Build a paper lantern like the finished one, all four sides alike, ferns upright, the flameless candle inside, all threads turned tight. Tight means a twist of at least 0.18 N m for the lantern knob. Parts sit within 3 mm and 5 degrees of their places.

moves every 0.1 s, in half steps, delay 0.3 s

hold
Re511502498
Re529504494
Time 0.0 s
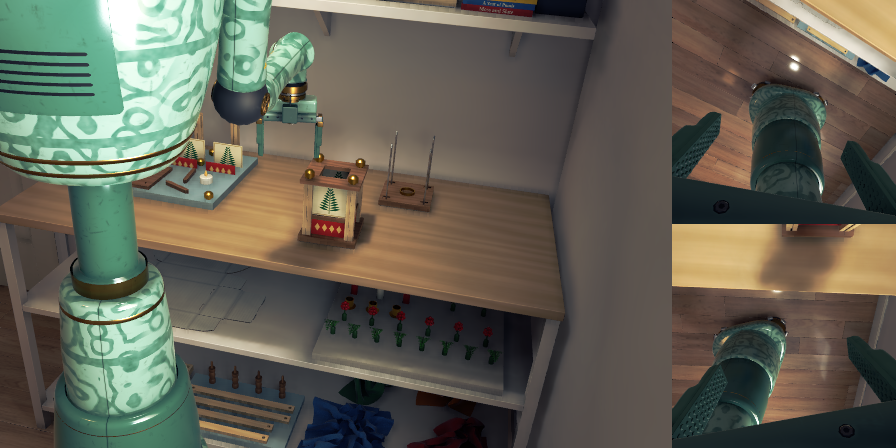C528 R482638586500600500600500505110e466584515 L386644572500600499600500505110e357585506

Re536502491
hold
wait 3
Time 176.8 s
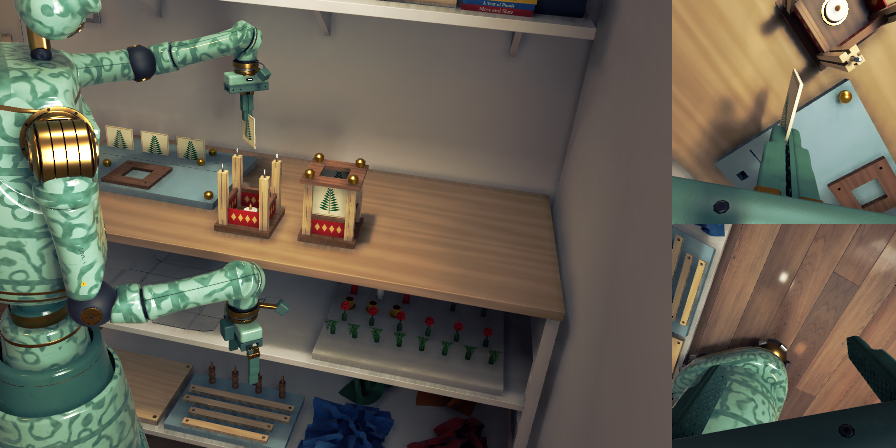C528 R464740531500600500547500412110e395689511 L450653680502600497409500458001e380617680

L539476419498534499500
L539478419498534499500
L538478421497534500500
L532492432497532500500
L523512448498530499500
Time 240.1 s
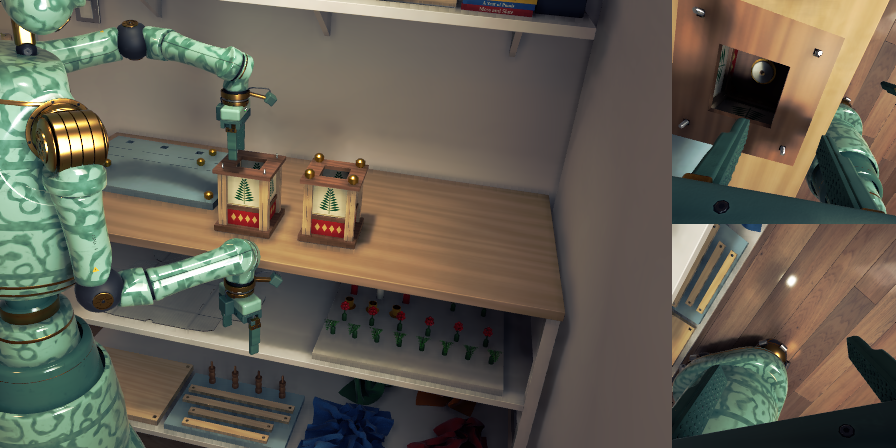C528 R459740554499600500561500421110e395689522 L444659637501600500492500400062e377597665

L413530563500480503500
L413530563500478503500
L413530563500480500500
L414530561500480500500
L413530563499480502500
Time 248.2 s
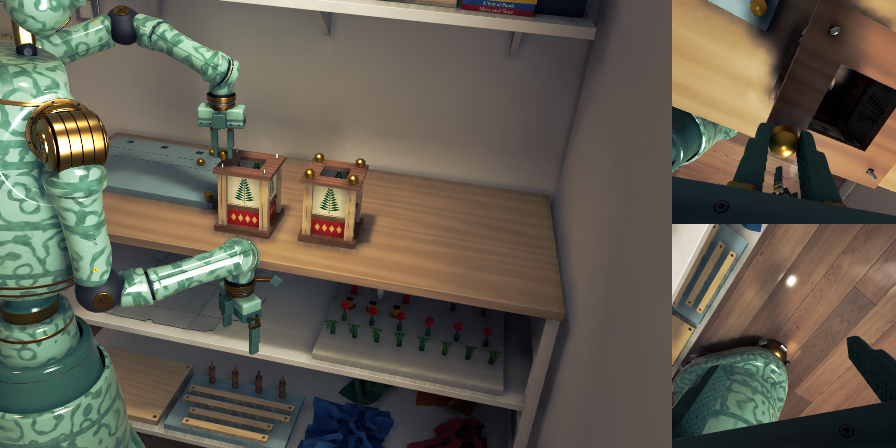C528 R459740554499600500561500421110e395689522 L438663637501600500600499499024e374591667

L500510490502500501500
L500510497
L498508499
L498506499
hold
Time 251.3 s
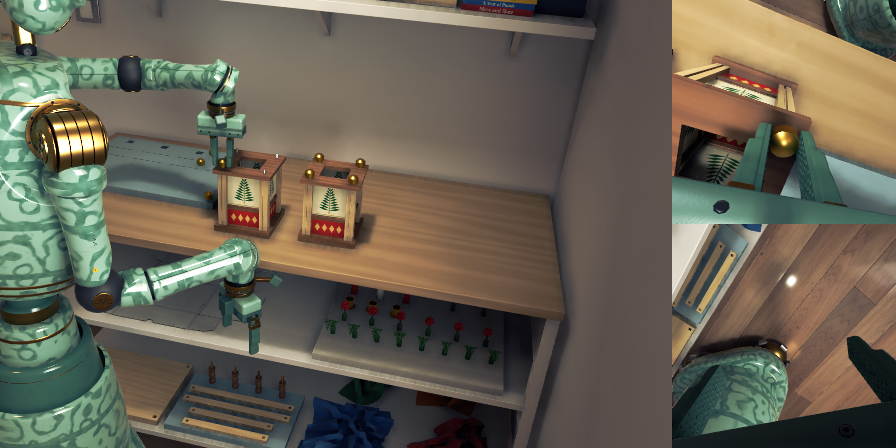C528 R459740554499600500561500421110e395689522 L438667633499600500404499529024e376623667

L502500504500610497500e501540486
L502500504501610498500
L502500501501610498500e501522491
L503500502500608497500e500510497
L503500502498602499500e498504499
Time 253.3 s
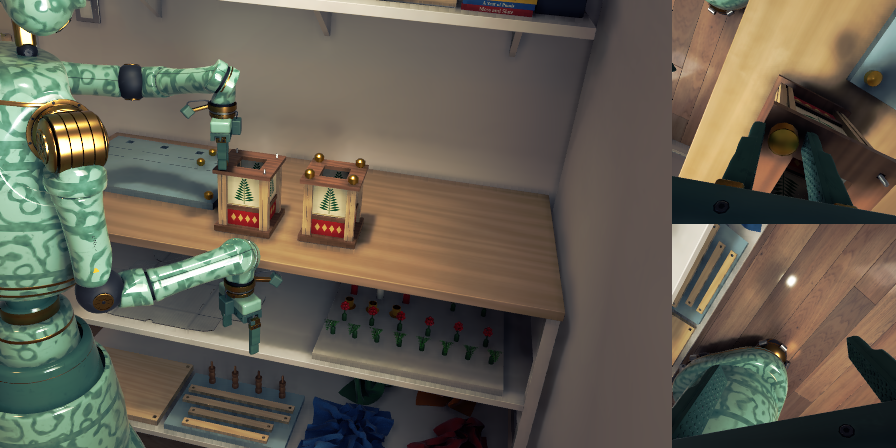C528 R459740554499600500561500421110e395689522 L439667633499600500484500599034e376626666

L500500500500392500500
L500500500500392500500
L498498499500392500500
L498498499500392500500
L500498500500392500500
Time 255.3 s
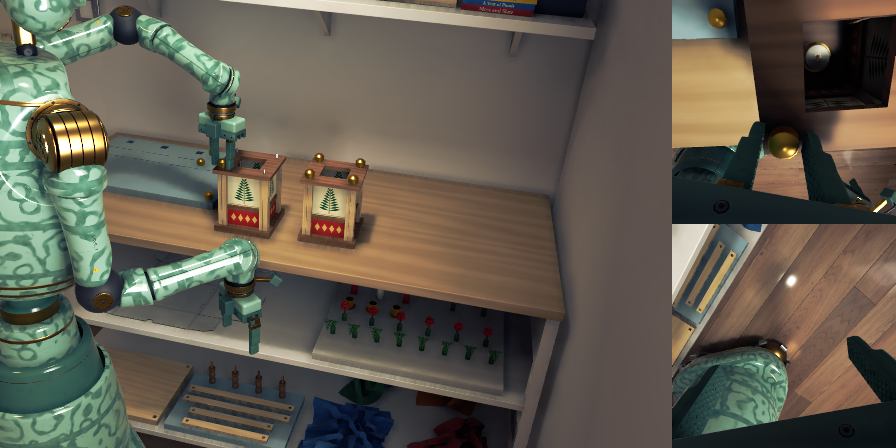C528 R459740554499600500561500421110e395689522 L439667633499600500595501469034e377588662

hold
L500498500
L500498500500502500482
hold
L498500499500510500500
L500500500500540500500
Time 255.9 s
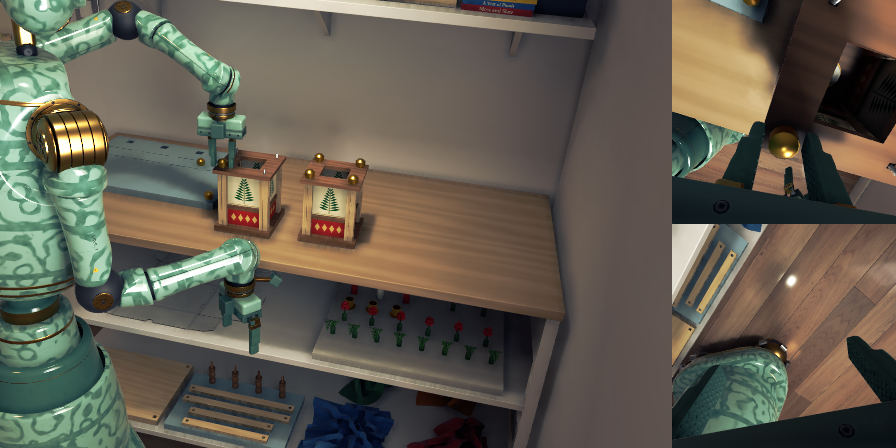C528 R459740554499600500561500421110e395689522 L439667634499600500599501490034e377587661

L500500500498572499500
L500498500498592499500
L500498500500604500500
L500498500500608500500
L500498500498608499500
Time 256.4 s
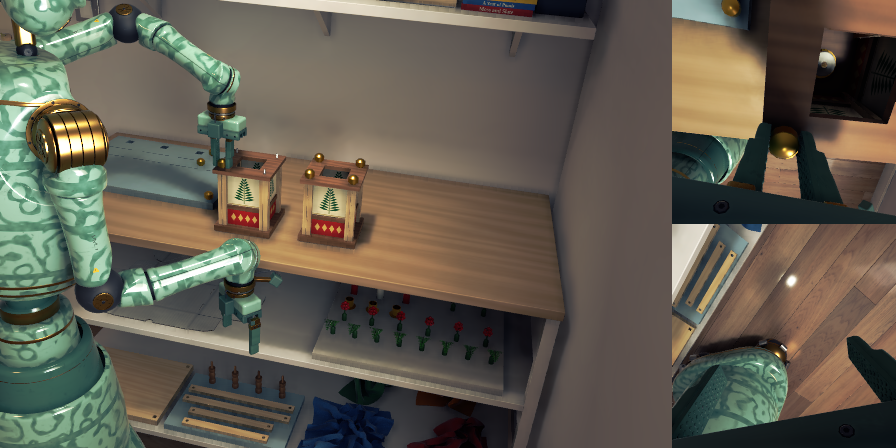C528 R459740554499600500561500421110e395689522 L439667633499600500588500453024e376591664

L500498500498608499500
L500498500500608500500
L500498500500608500500
L500498500498608499500
L500498500498608499500
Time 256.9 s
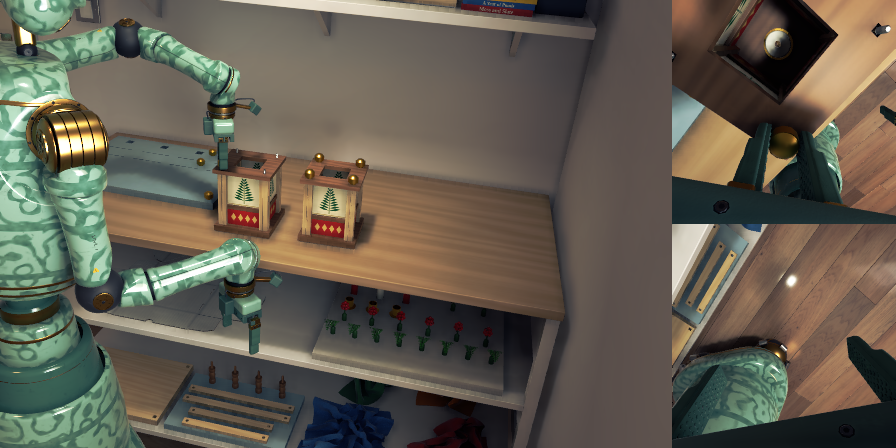C528 R459740554499600500561500421110e395689522 L439667633499600500515500401024e376600667

L500498500498608499500
L500498500498608499500
L500498500501608498500
L500498500501608498500
L502498501498608499500
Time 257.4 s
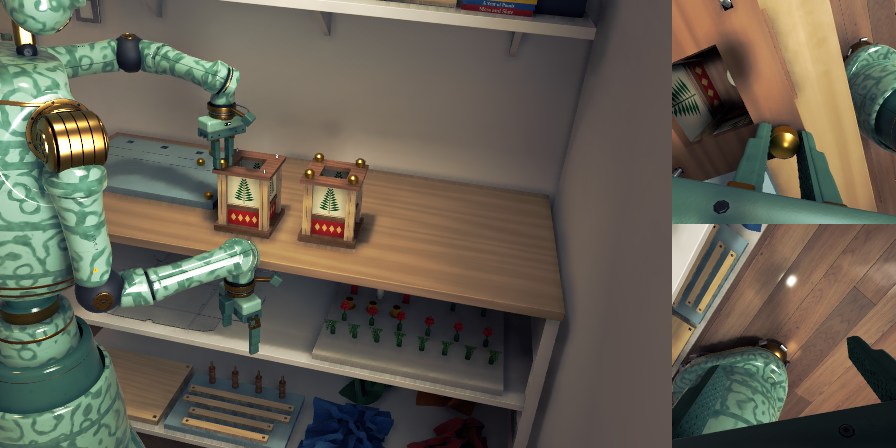C528 R459740554499600500561500421110e395689522 L438667633499600500416499446024e376611669

L503498500498610499500
L503498500501608498500
L503498500501608498500
L502498501500608497500
L502498501500608497500
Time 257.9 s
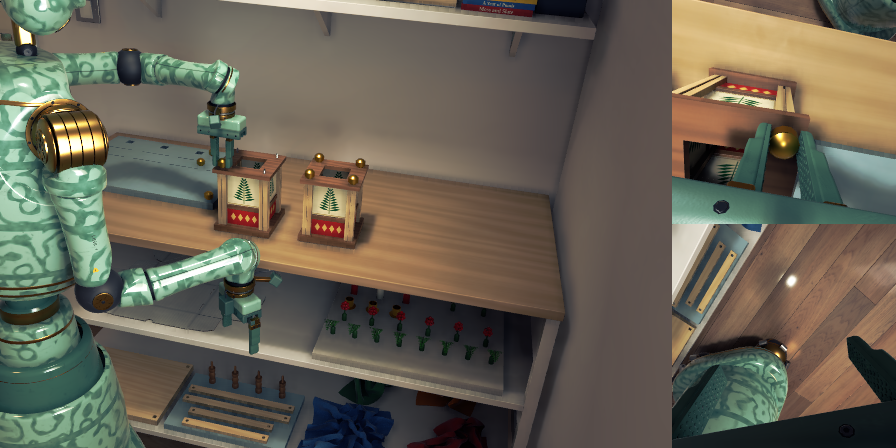C528 R459740554500600500561500421110e395689522 L438667633499600499407499536024e376618668

L502498501500608497500
L502500501500608497500
L501500498501608498500
L503500500501608498500
L502498501500608500500e503534482
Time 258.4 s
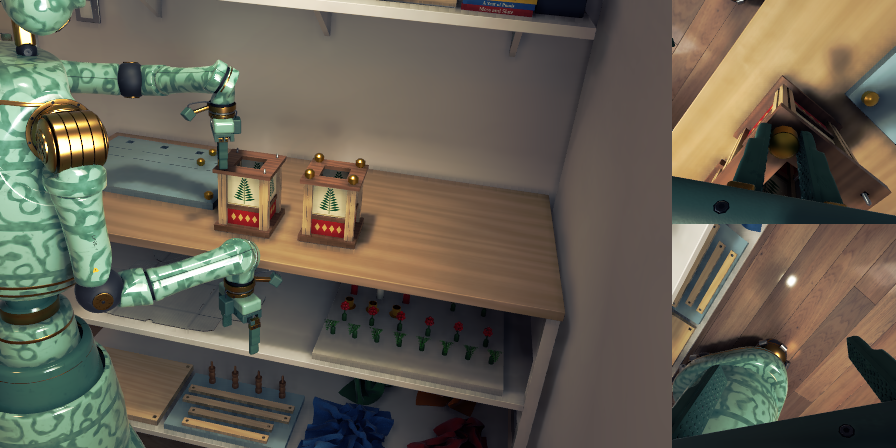C528 R459740554500600500561500421110e395689522 L438667634499600500494500600024e376628666

L502498501500598500500
L501498498498584499500
L501498498498550499500
hold
L501498498500502500500
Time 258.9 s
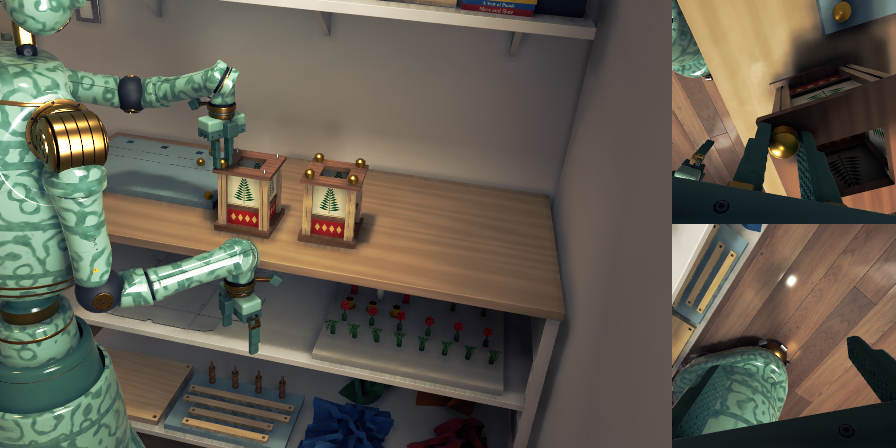C528 R459740554499600500561500421110e395689522 L438668634499600500580501561024e376635662

hold
L503498500500500500510
L503498500500498500500
L500498500500488500500
L500500497500456500500
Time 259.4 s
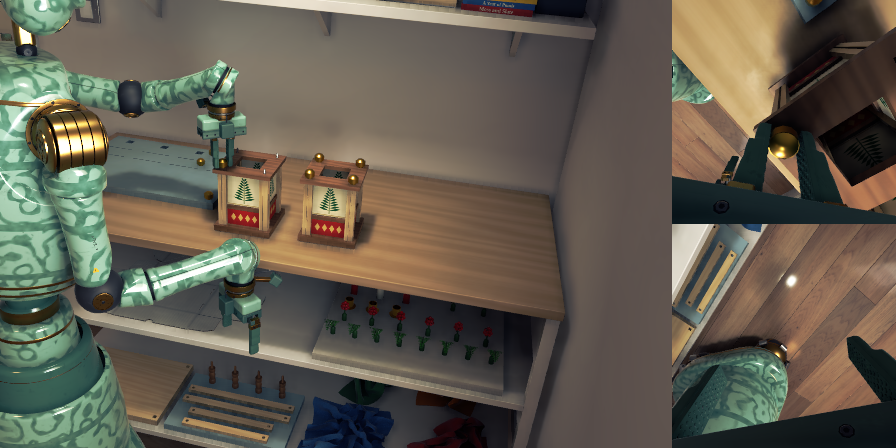C528 R459740554500600500561500421110e395689522 L438668633499600500588501548024e376636661

L500498497500420500500
L498498499500402500500e497476515
L497498500500394500500
L498498499498392499500
L498498499498392499500
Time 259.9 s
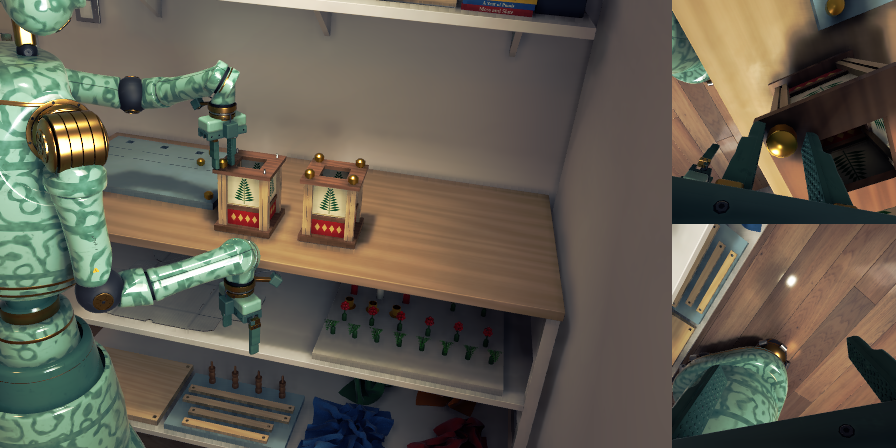C528 R459740554499600500561500421110e395689522 L439667633499600500559500580034e376631664

L498500499500392500500
L500500500499392502500
L500498500499392502500e501474506
L498498499500392500500
L498498499500392500500
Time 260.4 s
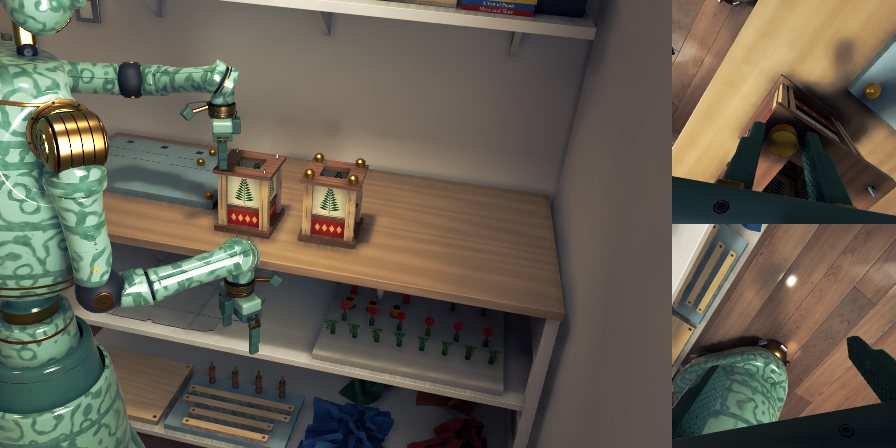C528 R459740554499600500561500421110e395689522 L438667633500600500471500596034e376624667

L498498499500392500500
L500498500500392500500
L500498500499392502500
L498498499499392502500
L500500497500392500500
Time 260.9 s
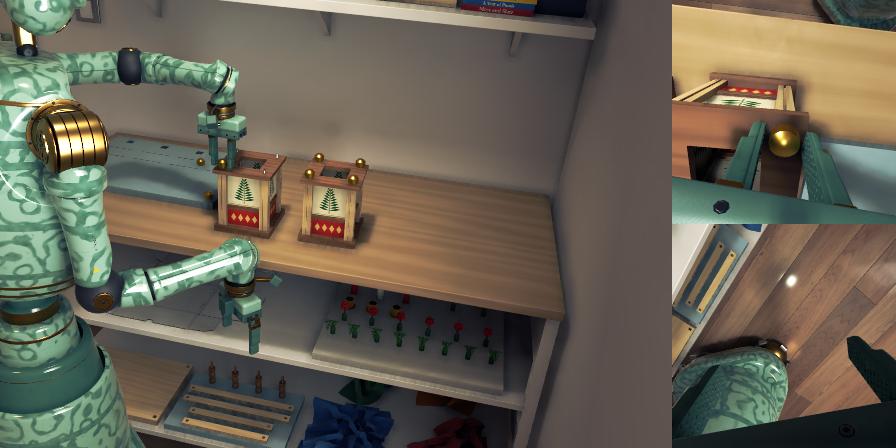C528 R459740554499600500561500421110e395689522 L439667633500600500401500513034e375614669

L498500499500392500500
L498498499500392500500
L500498500500392500500
L500498500500392500500
L498498499499392502500
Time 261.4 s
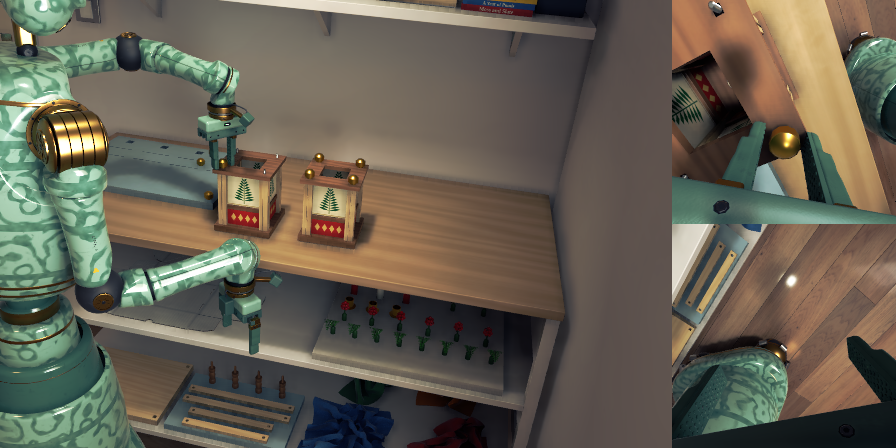C528 R459740554499600500561500421110e395689522 L439668633500600500439500421034e376605668

L498498499499394502500
L498498499500392500500
L498500499500392500500
L498500499500392500500
L500498500500394500500
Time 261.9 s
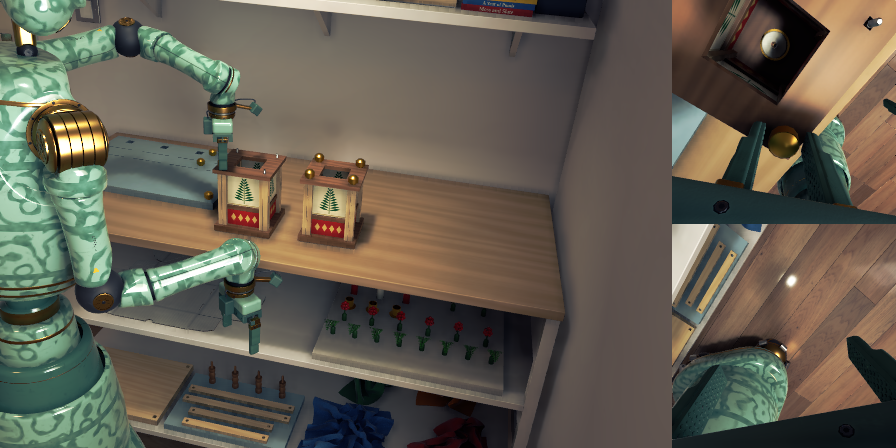C528 R459740554499600500561500421110e395689522 L439667634499600500538500407034e376595665

L500498500500398500500
L497498500500408500500
L498498499500444500500
L500498500500482500500
hold
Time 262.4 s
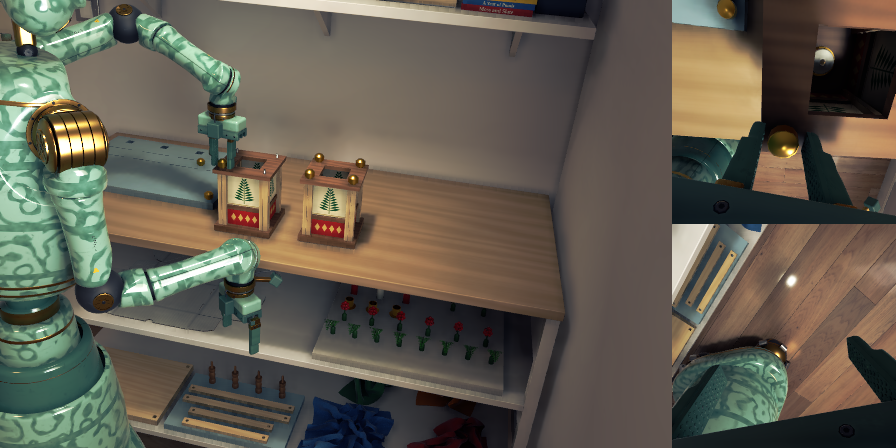C528 R459740554499600500561500421110e395689522 L439667634500600500598500483034e377587661

hold
L498500499500504500482
L498500499500512500500
L498500499500548500500
L500500500500588500500
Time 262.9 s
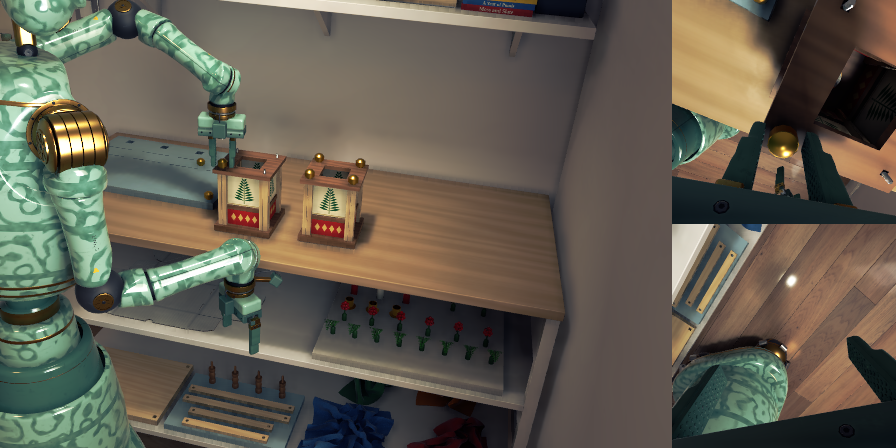C528 R459740554499600500561500421110e395689522 L439667634499600500600501498034e377586661

L500498500500606500500
L500498500498608499500
L500498500498608499500
L500498500498610499500
L500498500498608499500
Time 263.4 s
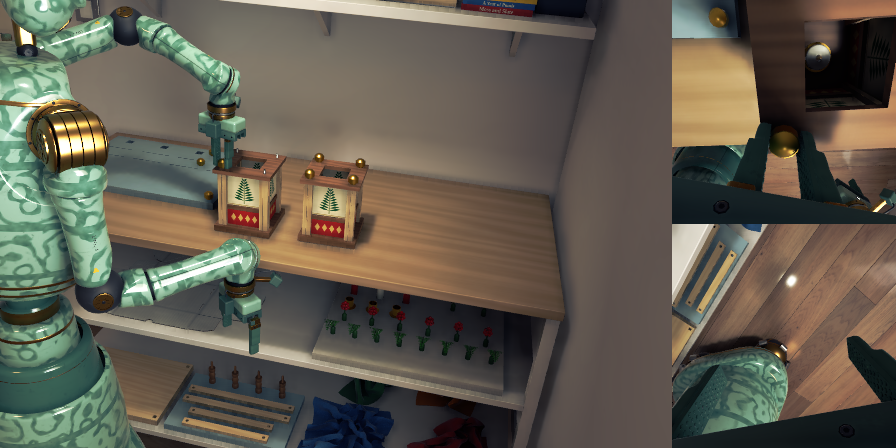C528 R459740554499600500561500421110e395689522 L438667634499600500577501436024e376594665

L500498500498608499500
L500498500498608499500e497528508
L501498498498606499500
L500498500498608499500
L500498500500608497500
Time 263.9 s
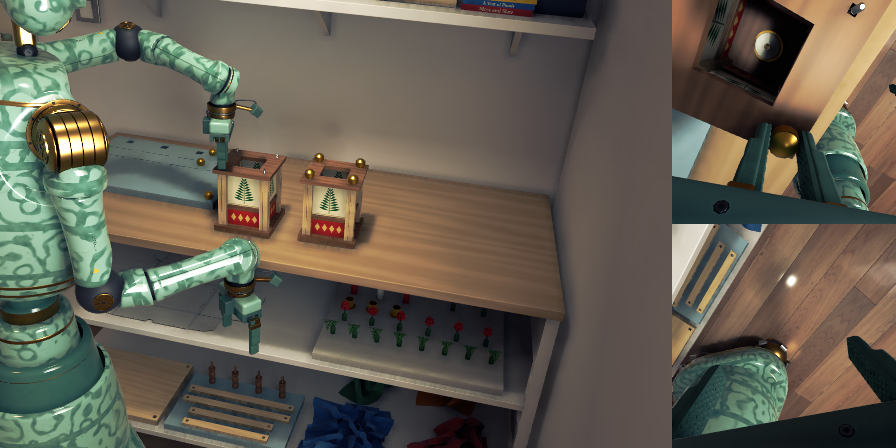C528 R459740554499600500561500421110e395689522 L438667633499600500483500401024e376603668

L500498500501608498500
L500498500500610500500
L500498500500610500500
L501498498501608498500
L501498498500608497500
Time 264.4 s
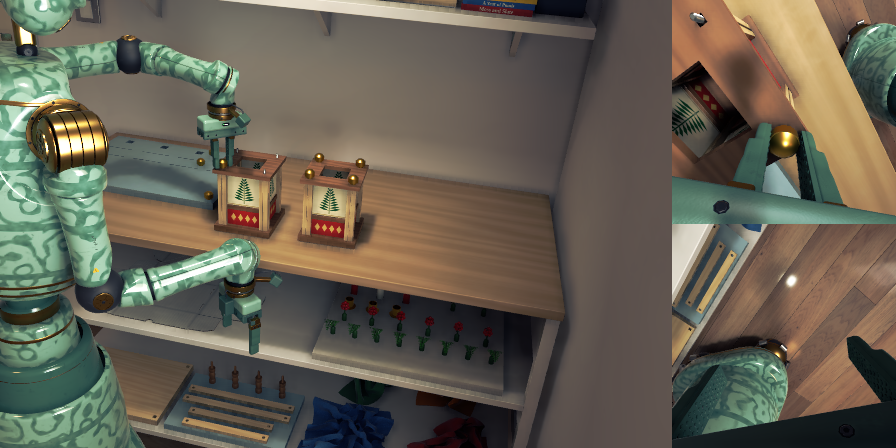C528 R459740554499600500561500421110e395689522 L438667633499600500407499464024e376612669

L503498500498608499500
L503498500501608498500
L500498500501608498500
L502498501498608499500
L502498501498610499500
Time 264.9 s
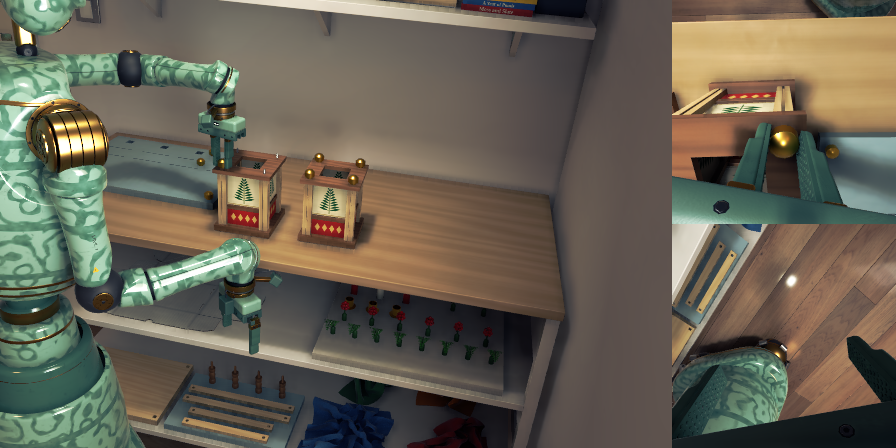C528 R459740554500600500561500421110e395689522 L438667633499600500422499563024e376621667

L501498498500608497500
L501498498501608498500e501536486
L501498498501608498500
L501498498498608499500
L503498500498608499500
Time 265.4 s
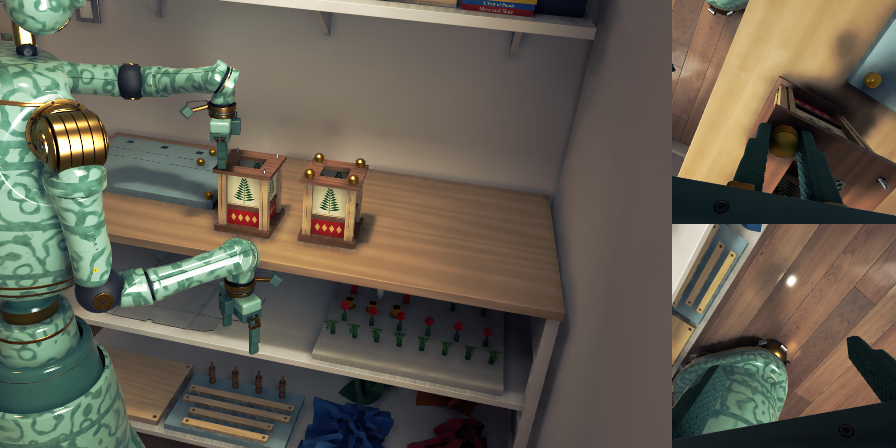C528 R459740554499600500561500421110e395689522 L438668634499600500515500599024e376629665

L501498498500600500500
L500498500500562500500
L501498498498522499500
hold
hold
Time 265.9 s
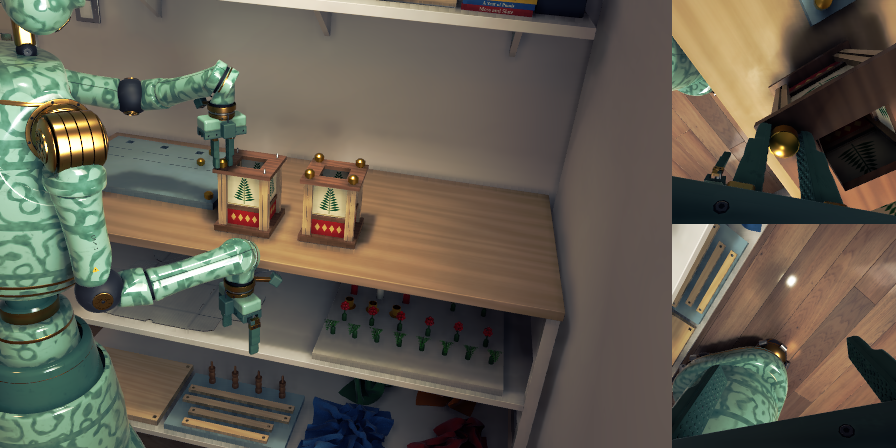C528 R459740554500600500561500421110e395689522 L438668634499600500590501544024e376636661

L501498498500498500510
L501498498500490500500
L501498498500456500500e500494503
L498498499500420500500
L498498499500402500500
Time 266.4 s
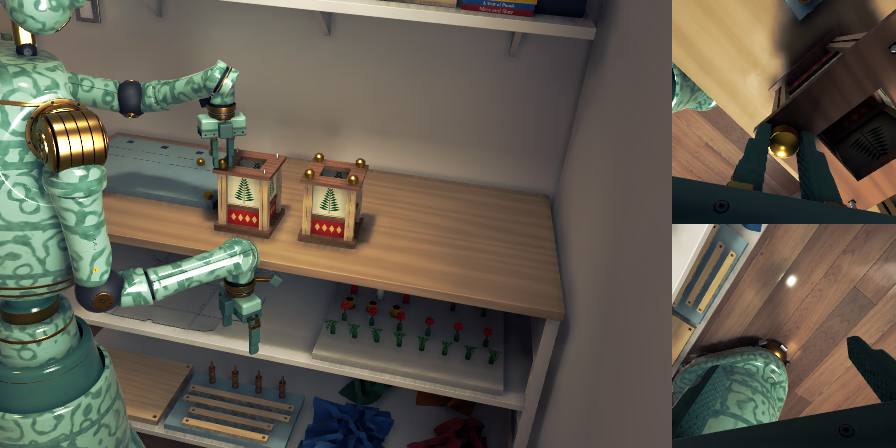C528 R459740554500600500561500421110e395689522 L438668634499600500592501540029e376636661

L498498499500394500500
L498500499500392500500
L500500497500392500500e499474512
L500498500498392499500
L500498500498392499500
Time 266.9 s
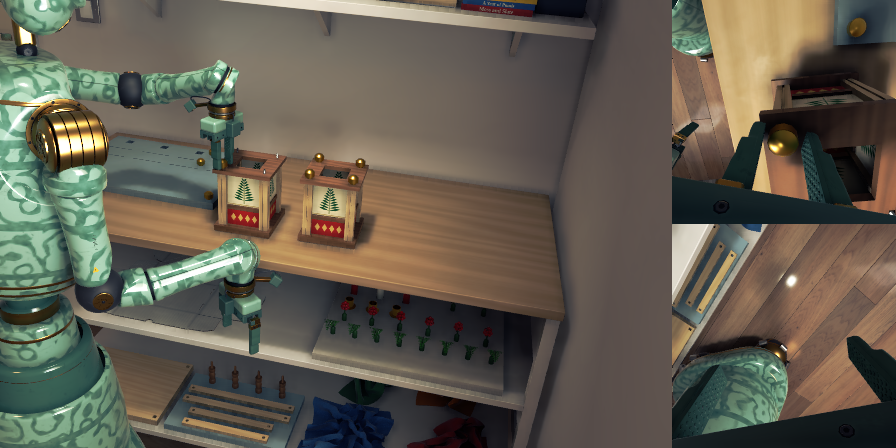C528 R459740554499600500561500421110e395689522 L439667634499600500531500595034e376628665

L498498499500392500500
L498498499499392502500
L500498500499392502500
L500500500500392500500
L498498499500392500500
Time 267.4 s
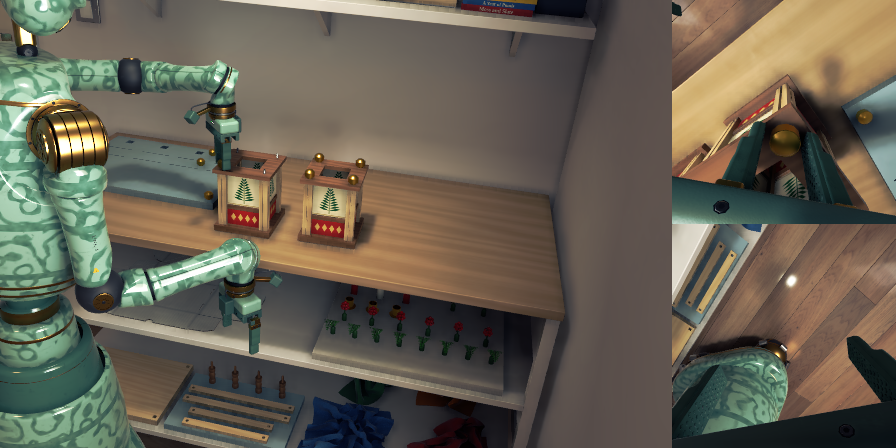C528 R459740554500600500561500421110e395689522 L439667633500600500442500582034e376622667

L498498499499392502500
L498498499499392502500
L498498499500392500500e500474500
L500498500500392500500
L498500499500392500500
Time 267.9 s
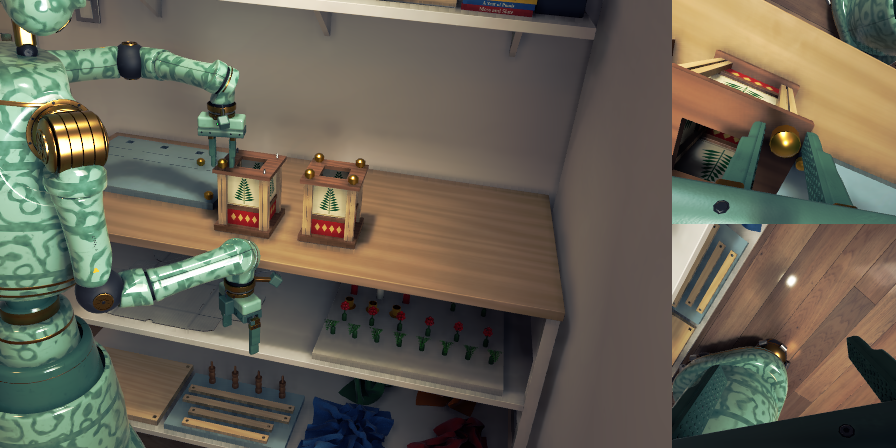C528 R459740554499600500561500421110e395689522 L439667634499600500402499481034e376610669

L498500499500392500500
L498498499500392500500
L500498500499390502500
L500498500499392502500
L500498500500392500500
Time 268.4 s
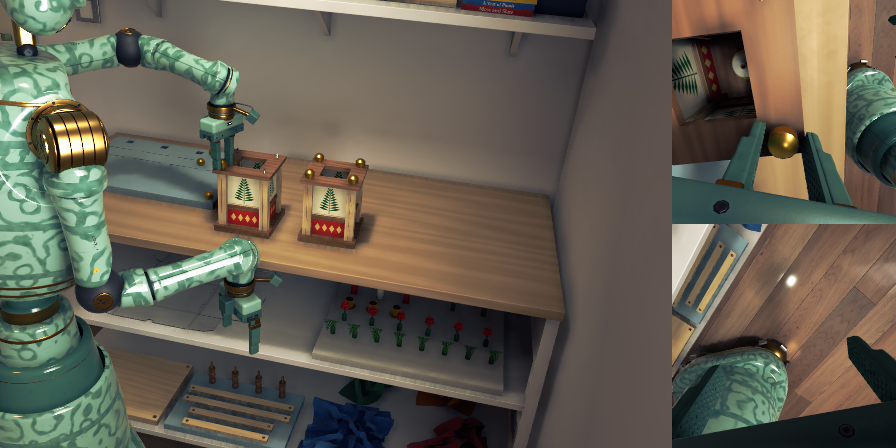C528 R459740554499600500561500421110e395689522 L439667633500600500467500406034e376602668

L498498499500392500500
L498500499500392500500
L498500499500394500500
L498498499500396500500
L498498499500408500500
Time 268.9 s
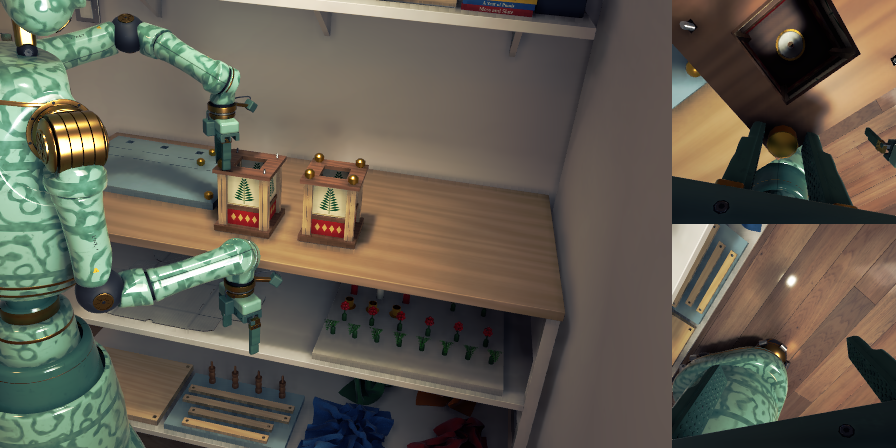C528 R459740554499600500561500421110e395689522 L439667633499600500565500424034e376593665

L500498500500446500500
hold
L499498502500498500500
hold
L498500499500502500482
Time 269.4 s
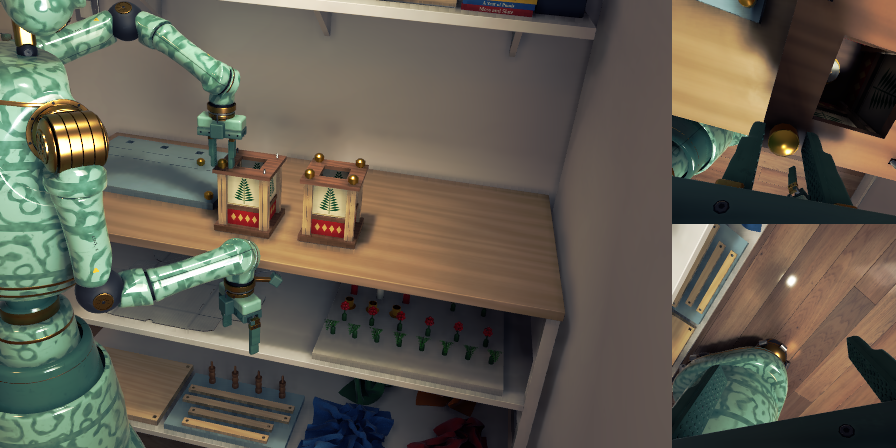C528 R459740554499600500561500421110e395689522 L439667633500600500599500488034e377587661

hold
L500500500500510500500
L501500498500540500500
L501500498500570500500
L501498498500592500500
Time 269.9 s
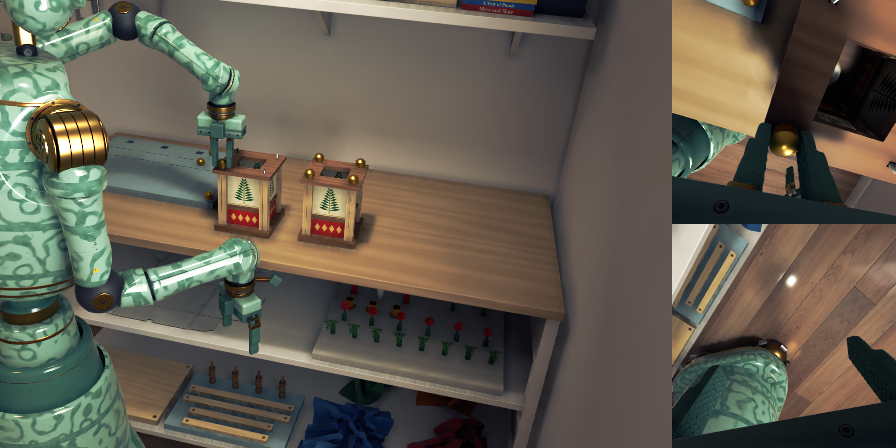C528 R459740554500600500561500421110e395689522 L438667634500600500599500489024e377587662

L501498498500604500500
L501498498498610499500e498530513
L501498498498610499500
L500498500500610500500
L501498498498610499500
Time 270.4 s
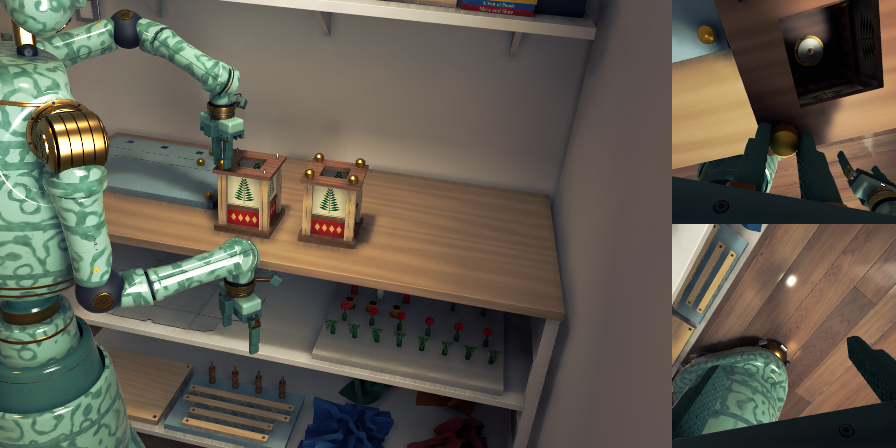C528 R459740554499600500561500421110e395689522 L438667634499600500570501429024e376594665

L501498498498608499500
L501498498498608499500
L501498498498608499500
L500498500500608500500
L500498500500608500500
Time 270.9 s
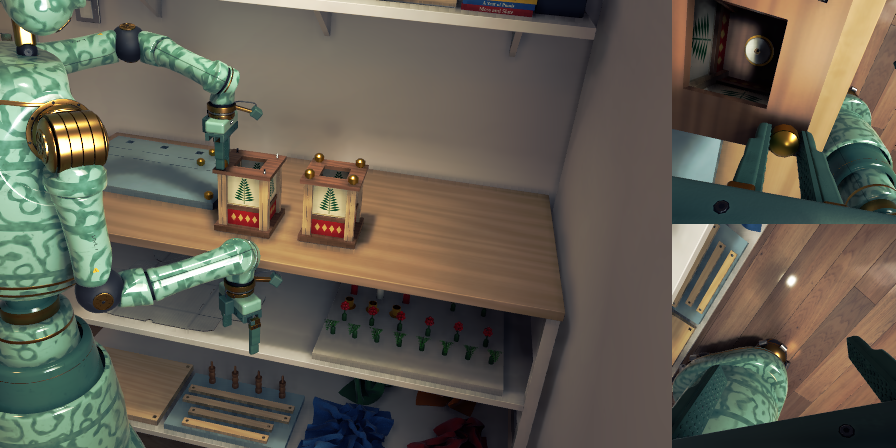C528 R459740554499600500561500421110e395689522 L438667633499600500463500407024e376605668

L500498500498608499500
L500498500498610499500
L500498500500608500500
L500498500501608498500
L500498500501608498500
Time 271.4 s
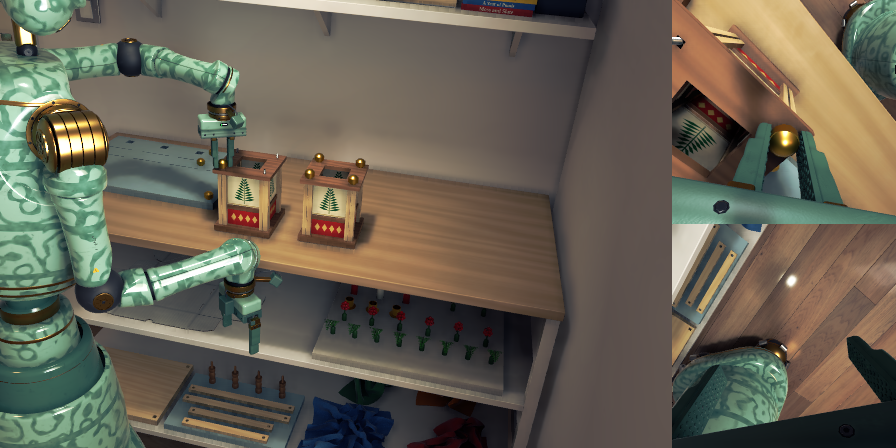C528 R459740554499600500561500421110e395689522 L438667633499600500401499485024e376614669

L500498500500608497500
L500498500498608499500
L500498500500608500500
L500498500501608498500
L501498498498610499500
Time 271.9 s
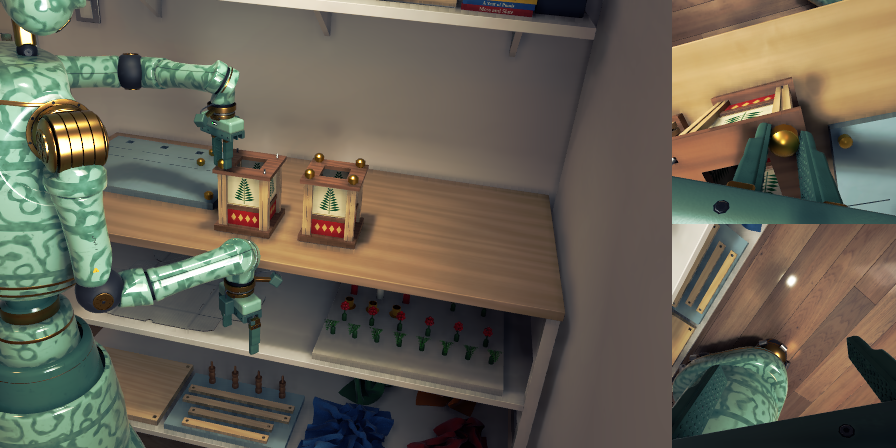C528 R459740554499600500561500421110e395689522 L438668633499600500437500578024e376622667

L501498498498610499500e501536486
L500498500500608497500
L500498500498606499500
L500498500500598500500
L500498500500582500500e503526485
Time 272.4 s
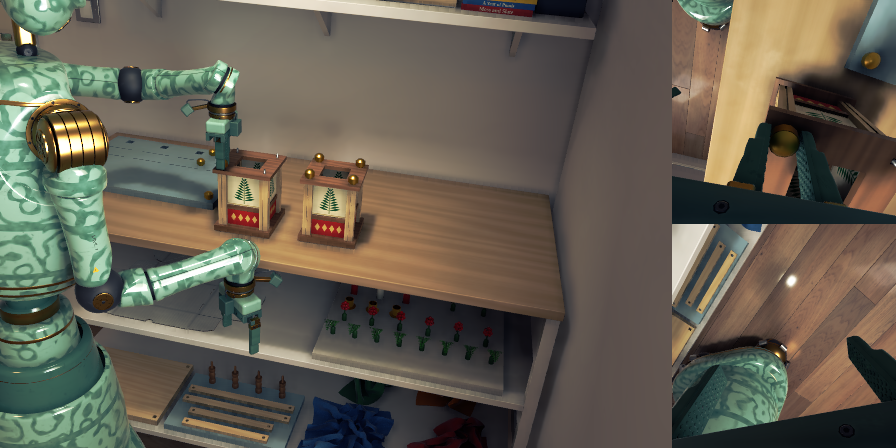C528 R459740554499600500561500421110e395689522 L438668633499600500536500593024e376631664

L502498501500550500500
hold
hold
hold
L500498500500496500510
